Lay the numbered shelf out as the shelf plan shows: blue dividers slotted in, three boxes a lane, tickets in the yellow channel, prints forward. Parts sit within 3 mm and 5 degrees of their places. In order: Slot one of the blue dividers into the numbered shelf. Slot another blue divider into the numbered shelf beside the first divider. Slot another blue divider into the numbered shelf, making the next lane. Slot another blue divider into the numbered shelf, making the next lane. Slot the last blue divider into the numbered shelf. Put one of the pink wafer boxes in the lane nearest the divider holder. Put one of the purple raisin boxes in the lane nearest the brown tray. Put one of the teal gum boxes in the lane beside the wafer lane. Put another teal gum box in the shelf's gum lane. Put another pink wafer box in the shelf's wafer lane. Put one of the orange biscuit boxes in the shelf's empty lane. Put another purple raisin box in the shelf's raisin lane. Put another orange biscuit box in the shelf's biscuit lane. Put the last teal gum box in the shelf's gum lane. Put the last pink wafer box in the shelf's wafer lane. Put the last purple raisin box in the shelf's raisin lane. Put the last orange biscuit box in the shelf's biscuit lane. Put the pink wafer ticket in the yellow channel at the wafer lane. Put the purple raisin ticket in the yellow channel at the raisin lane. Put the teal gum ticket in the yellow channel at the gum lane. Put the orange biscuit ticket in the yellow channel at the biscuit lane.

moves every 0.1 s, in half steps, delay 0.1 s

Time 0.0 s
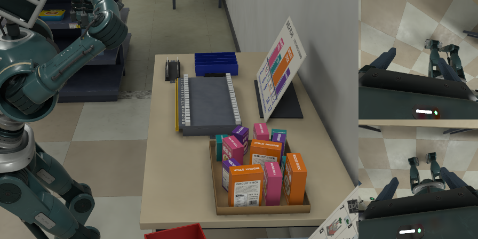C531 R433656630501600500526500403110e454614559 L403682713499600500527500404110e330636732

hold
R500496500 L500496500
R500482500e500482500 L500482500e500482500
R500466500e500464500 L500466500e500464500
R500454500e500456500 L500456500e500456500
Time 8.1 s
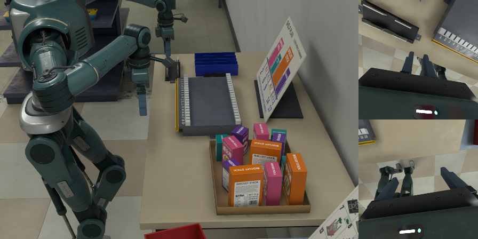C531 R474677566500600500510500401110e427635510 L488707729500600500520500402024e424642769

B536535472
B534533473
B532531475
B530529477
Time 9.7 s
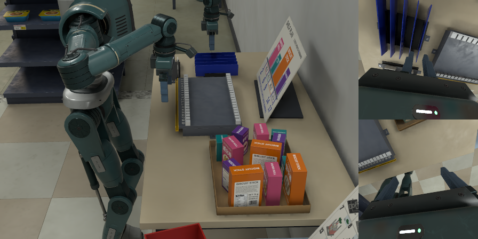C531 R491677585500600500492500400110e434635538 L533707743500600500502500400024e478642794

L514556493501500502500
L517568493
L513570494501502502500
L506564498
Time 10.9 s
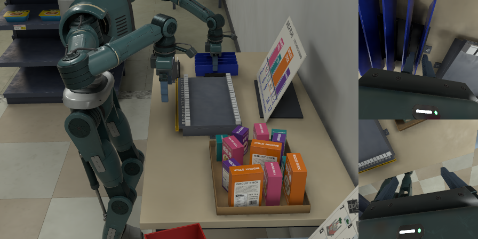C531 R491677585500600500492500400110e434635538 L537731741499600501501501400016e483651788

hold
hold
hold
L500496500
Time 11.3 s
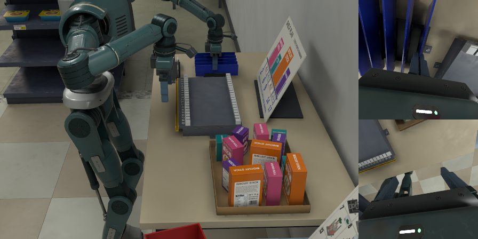C531 R491677585500600500492500400110e434635538 L537731741499600501501501400002e484651788

L500480500
L500458500e497480507
L499426496e497468509
L496408483e499468506
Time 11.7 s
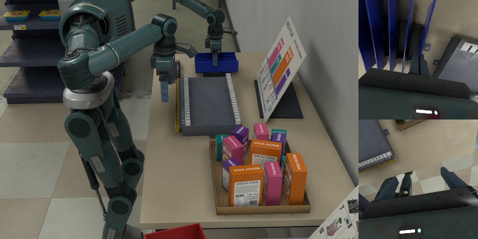C531 R491677585500600500492500400110e434635538 L537724741499600501501501400002e483649789

L493426447e520478486
L490456407e544488462
L490482386
L489494381
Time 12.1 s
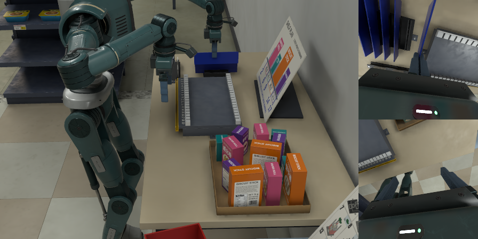C531 R491677585500600500492500400110e434635538 L535710726499600501501501400002e487644786

L488500380
L489500381
L490500379e551506414
L488500380e546502408
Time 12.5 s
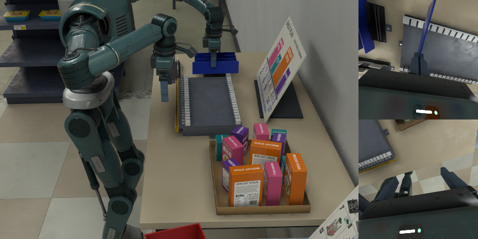C531 R491677585500600499492499400110e434635538 L532710700499600501502501400002e500647770

L488500380e540504402
L488500380e531506401
L490500379e524508394
L491500380e516506392
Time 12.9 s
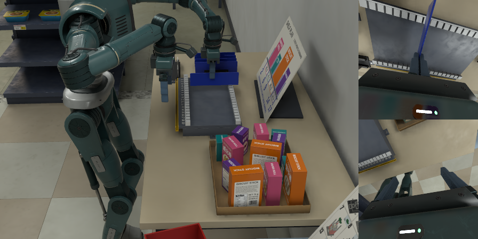C531 R491677585500600499492499400110e434635538 L530710673498600501502501400002e509648748

L489500381e507502391
L489500381e498502387
L490502386e489500389
L489506396
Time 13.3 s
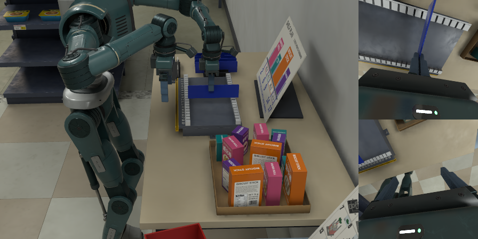C531 R491677585500600499492499400110e434635538 L527710647498600501502501400002e511649723

L494518427
L497526461
L501520487
hold
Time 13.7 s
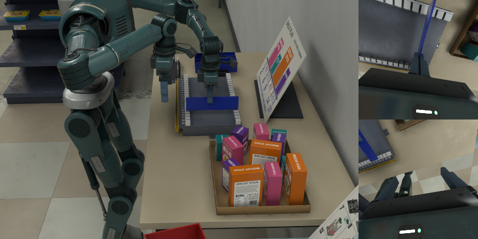C531 R491677585500600500492500400110e434635538 L526714633499600501501501400002e507650705

L500500500
L500500500500498500500
hold
hold
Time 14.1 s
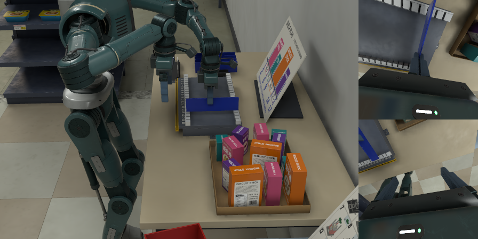C531 R491677585500600500492500400110e434635538 L526715633499600500502500400002e507651705

L498506501500502500500
L498514501498502501500
L498516501
L501516502
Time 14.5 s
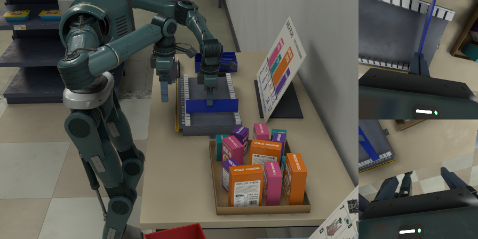C531 R491677585500600500492500400110e434635538 L525717633498600500501500400002e507652705

L502520499499496498500
L502522499499494498500
L500514500
hold
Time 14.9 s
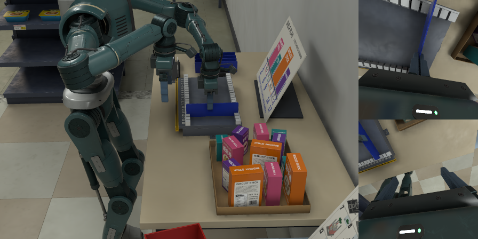C531 R491677585500600500492500400110e434635538 L525721633499600499503499400002e506654706

hold
L500500500500498500522
L500494500
L500478500
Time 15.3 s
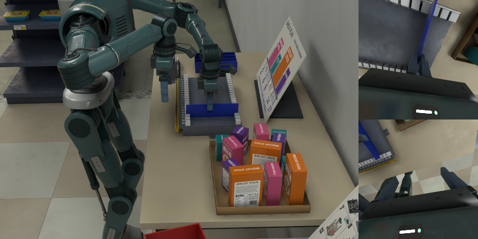C531 R491677585500600500492500400110e434635538 L525721633499600499504499400011e506655706

L499458503
L501442526
L503440554e522464560
L507464588
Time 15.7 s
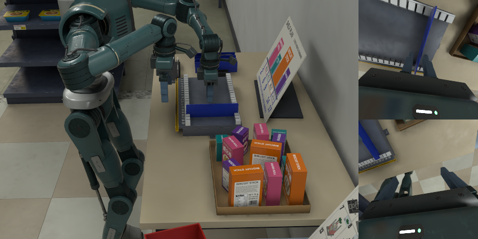C531 R491677585500600500492500400110e434635538 L526711637499600499504499400024e508651709

L508492614501500502500
L509504627
L509504627503502501500
L509504627e485496617
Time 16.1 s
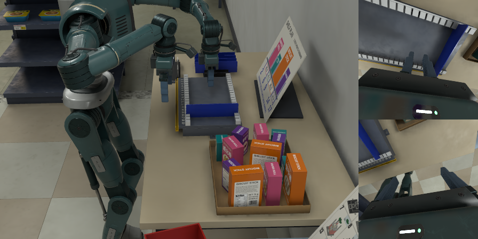C531 R491677585500600500492500400110e434635538 L528708661499600499504499400024e511648732

L508506628e477490615
L508506628
L508504625
L508502625
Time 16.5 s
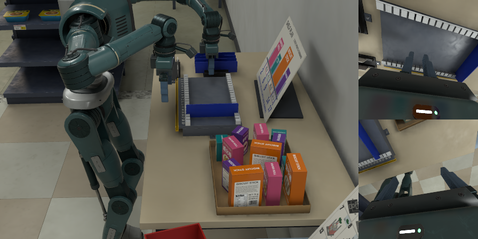C531 R491677585500600500492500400110e434635538 L530709689499600500503500400024e506647757

L510504624
L510504624e443488583
L508504625e440484575
L508504625
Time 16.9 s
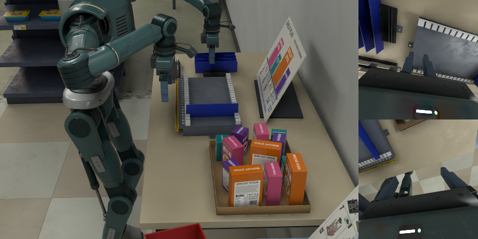C531 R491677585500600500492500400110e434635538 L532710717499600500503500400024e494646778

L507506624
L509514615
L510526603
L506538566
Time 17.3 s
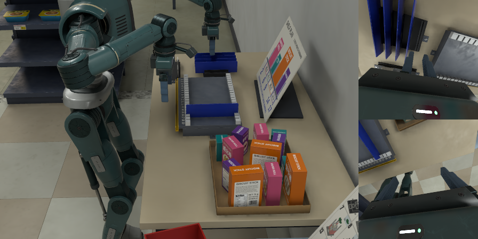C531 R491677585500600500492500400110e434635538 L534712743499600500503500400024e480644792

L502542528503502501500
L500526507
L500508500
hold
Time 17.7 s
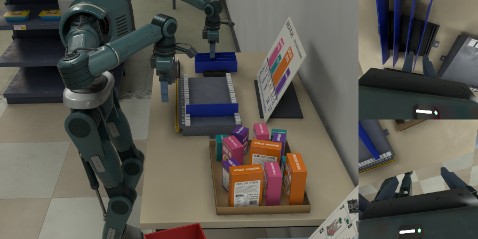C531 R491677585500600500492500400110e434635538 L534719749499600501502501400024e477646794

hold
L509510499498500501500
L516522499
L512536499
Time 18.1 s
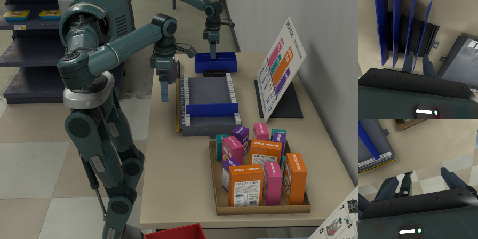C531 R491677585500600500492500400110e434635538 L535720749498600500502501400024e477647794

L506546501e507510493
L501542502499500498500e504510495
L500532500e505506497
L500518500e503504498
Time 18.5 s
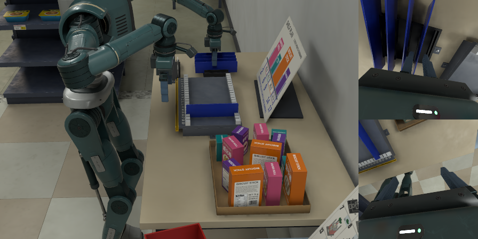C531 R491677585500600500492500400110e434634538 L536729749499600500502500400024e479649792

hold
hold
hold
L500500500500500500476
hold
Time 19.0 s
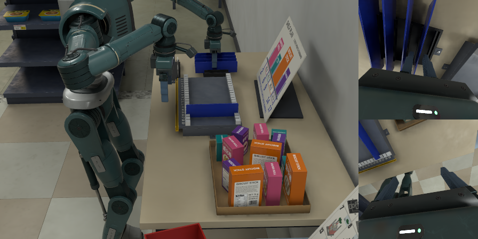C531 R491677585500600500492500400110e434635538 L536731749499600500502500400024e480650791

hold
hold
hold
hold
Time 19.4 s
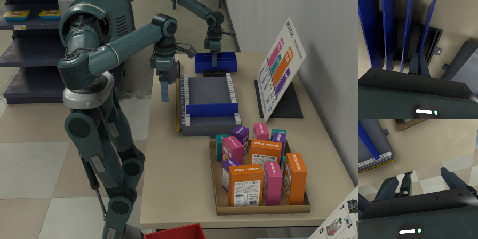C531 R491677585500600500492500400110e434635538 L536731749499600500502500400002e480650791

L500496500
L500478500
L499454498
L499422491
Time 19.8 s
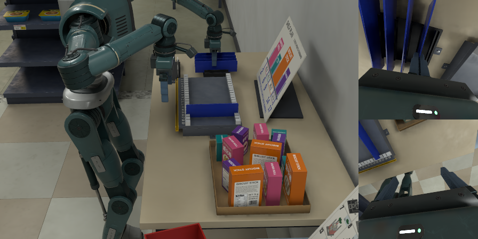C531 R491677585500600500492500400110e434635538 L536729749499600500502500400002e479649792

L496404476
L491426438
L489464399e545490467
L488488377
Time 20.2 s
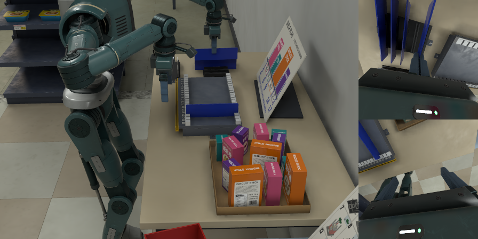C531 R491677585500600500492500400110e434635538 L535712743499600500502500400002e480644792

L488498373
L486502374
L487500375
L486500374500502500500e559508413
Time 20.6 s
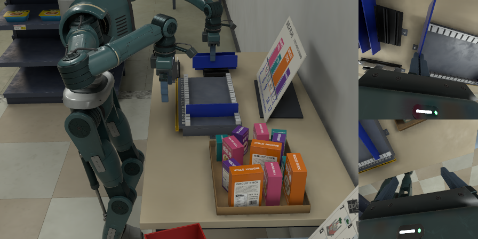C531 R491677585500600499492499400110e434635538 L532710715499600500502500400002e494646779

L486500374e555502407
L486500374
L486500374
L486500374
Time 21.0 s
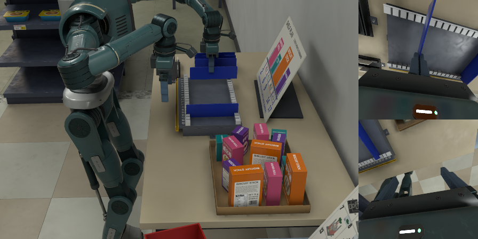C531 R491677585500600499492499400110e434635538 L529710687498600501502501400002e506647758

L487500375
L487502378e514500389
L488504387
L492516421
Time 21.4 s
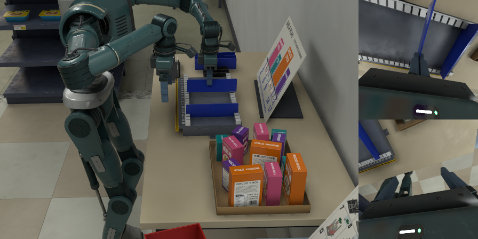C531 R491677585500600499492499400110e434635538 L526711660498600501502501400002e511649733

L495526457
L499520484497500499500
hold
hold
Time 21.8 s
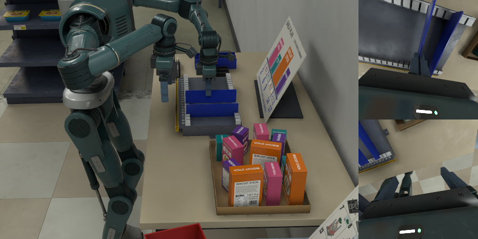C531 R491677585500600500492500400110e434635538 L525714648499600500501500400002e510651721

hold
L503506501
L503512501
L500514500
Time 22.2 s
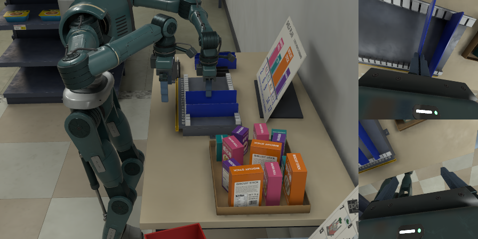C531 R491677585500600500492500400110e434635538 L525715648499600500502500400002e510652722

L500512500
L500512500
L500514500
L500516500500496500500
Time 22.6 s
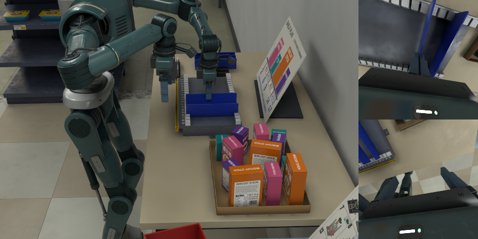C531 R491677585500600500492500400110e434635538 L525718648499600500501500400002e510653722

L500516500
L500510500
L500504500499496498500
hold
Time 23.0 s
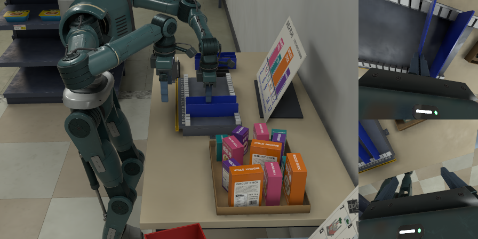C531 R491677585500600500492500400110e434635538 L525721648499600499503500400002e510655721

L500502500502498499500
hold
hold
L500500500499498498522
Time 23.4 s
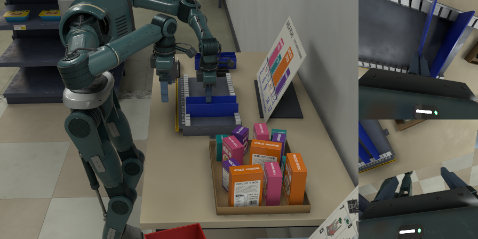C531 R491677585500600500492500400110e434635538 L525721648499600500503500400002e509655721

L500496500
L500480500
L502460503500500500500
L502444521
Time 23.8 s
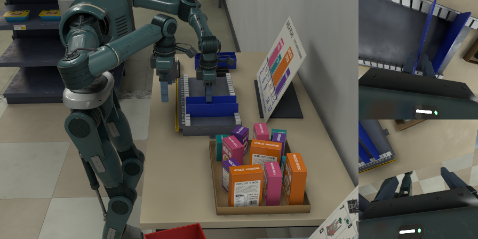C531 R491677585500600500492500400110e434635538 L525718648499600500504500400024e510654722

L503440547e509462549
L507462580
L509488608
L509502620
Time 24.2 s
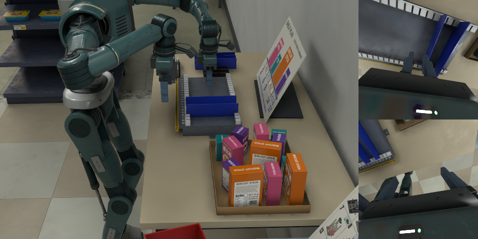C531 R491677585500600500492500400110e434635538 L526708661499600499504499400024e511648732

L510504621
L509504620e471492602
L508504621e462488601
L508504621e455492597
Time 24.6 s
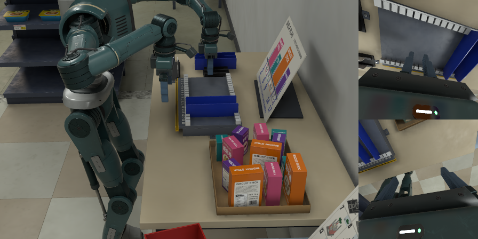C531 R491677585500600500492500400110e434635538 L528709688499600499504499400024e506647757

L509504620500502500500e447496592
L509504620e444492582
L509504620e442490574
L509504620e438488569
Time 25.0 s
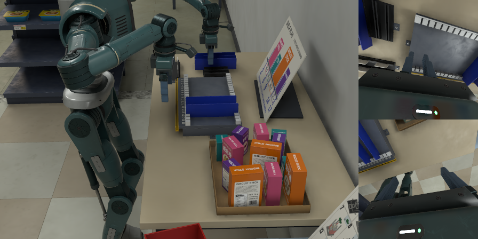C531 R491677585500600500492500400110e434635538 L530710714499600499503499400024e495646778

L508504618
L511502619
L510504617
L510516610
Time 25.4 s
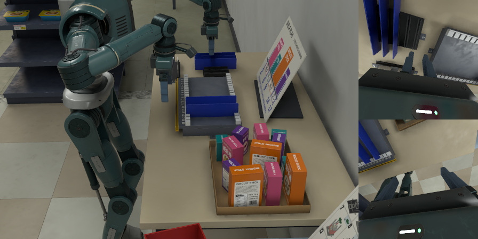C531 R491677585500600500492500400110e434635538 L533710741499600499503499400024e481644792

L508530596
L506538559
L503538522
L501524504
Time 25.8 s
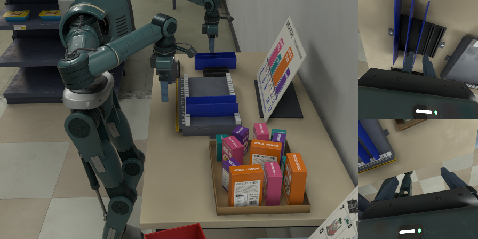C531 R491677585500600500492500400110e434635538 L534717758499600499503499400024e472645797

hold
hold
L500500500
L502502499500502500500
L507510500501502502500
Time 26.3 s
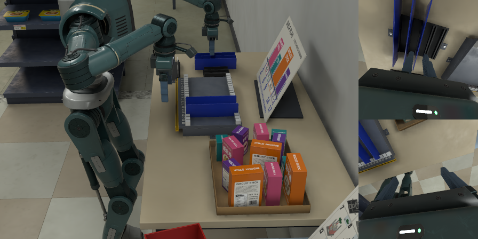C531 R491677585500600500492500400110e434635538 L534719758499600500503500400024e472645797

L513520501503502501500
L511536502
L506546501500502500500e515506490
L503542501e513504491
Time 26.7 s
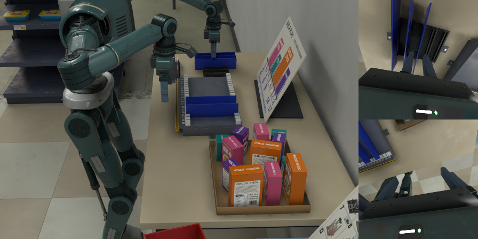C531 R491677585500600500492500400110e434635538 L536724758499600501501501400024e475647795

L502530499e504512495
L498518501e499512498
Le502502499
hold
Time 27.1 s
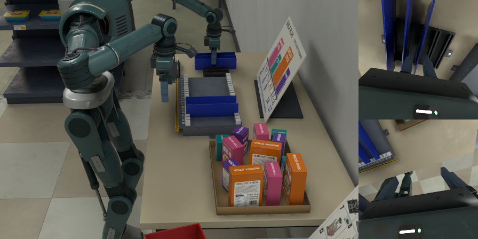C531 R491677585500600500492500400110e434634538 L536731758499600501501501400024e476649794

hold
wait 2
L500500500500500500476
hold
hold
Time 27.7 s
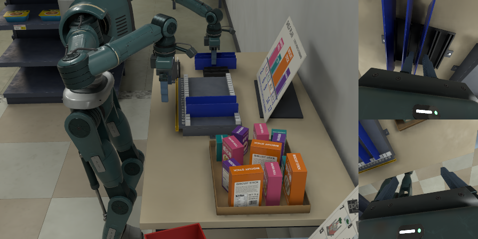C531 R491677585500600500492500400110e434635538 L536731758499600501501501400023e476649794

hold
hold
hold
L499488498
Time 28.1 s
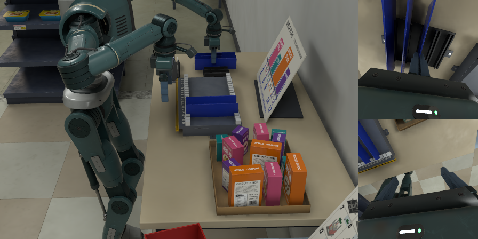C531 R491677585500600500492500400110e434635538 L536731758499600501501501400002e476649794

L499468498
L499440496
L498412489
L494412463
